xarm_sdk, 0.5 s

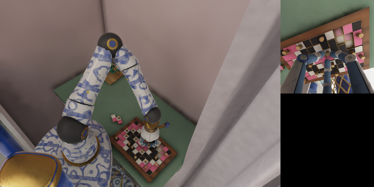R 182 -290 813, 0 0 -100, -100 0 0, 18, tips 0 -17 146, 15 9 146, -15 9 147. Base. Camera -306 -267 1784, 64 4 -77, 10 -99 3
arm.set_servo_cartesian([182.0, -290.5, 812.5, 179.9, 0.0, -89.7])
arm.set_gripper_position(108)
arm.move_thumb(0.0, -17.0, 146.4)
arm.move_index(14.7, 8.6, 146.5)
arm.move_middle(-14.6, 8.6, 146.7)
base.move(0.0, 0.0, 0.0)

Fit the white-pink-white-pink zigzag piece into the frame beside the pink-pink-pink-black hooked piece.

arm.set_servo_cartesian([235.5, -238.8, 824.1, 179.9, -0.1, -66.5])
arm.set_gripper_position(109)
arm.move_thumb(0.0, -17.1, 146.4)
arm.move_index(14.8, 8.4, 146.4)
arm.move_middle(-14.8, 8.6, 146.7)
base.move(-0.1, 0.0, 0.0)
